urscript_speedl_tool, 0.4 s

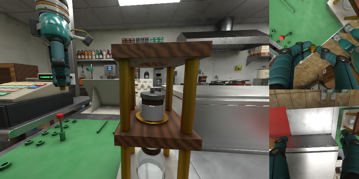R 342 -84 149, 0 100 0, -100 0 8, 126, tips 0 -75 146, 12 74 147, -12 74 147. L -191 8 236, 0 100 1, 60 0 -80, 9, tips 0 12 144, 12 -14 145, -12 -14 146. Base. Head 5 7. Camera 276, 0 13 99, 100 0 0

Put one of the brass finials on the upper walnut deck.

speedl(in_tool([0.000, 0.000, 0.000, 0.00, 0.00, 0.00]), a=5) # right
rq_move(0) # right
set_thumb([0.000, 0.000, 0.000]) # right
set_index([0.000, 0.000, 0.000]) # right
set_middle([0.000, 0.000, 0.000]) # right
speedl(in_tool([0.163, 0.118, -0.134, 0.01, 0.00, -0.22]), a=5) # left
rq_move(255) # left
set_thumb([0.000, 0.000, 0.000]) # left
set_index([0.000, 0.000, 0.000]) # left
set_middle([0.000, 0.000, 0.000]) # left
set_base([0.000, 0.000, 0.000])
set_head([0.00, 0.00])
